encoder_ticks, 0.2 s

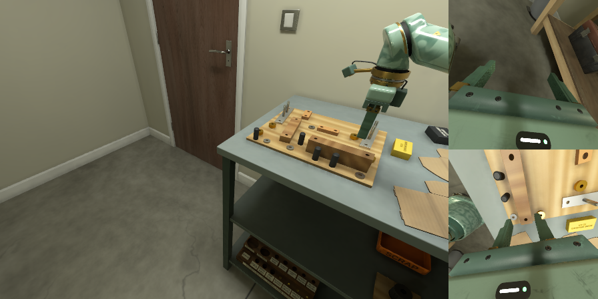R joints 133 55 -114 60 -117 119 -76, 590 -495 975, 0 0 -100, 62 -79 0, 46. L joints -1 26 -47 36 78 -78 46, -113 357 383, -86 -8 -51, -27 91 31, 110. Torso joints 184. Base. Head -14 34. Camera 225 -22 1233, 80 -20 -56, -25 -97 0
3567,2672,752,2733,721,3406,1188,46,2031,2346,1515,2462,2937,1166,2567,110,184,0,0,2048,1886,2439

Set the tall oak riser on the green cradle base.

3530,2693,768,2762,729,3363,1226,46,2032,2346,1516,2462,2937,1166,2567,110,184,0,0,2048,1886,2439
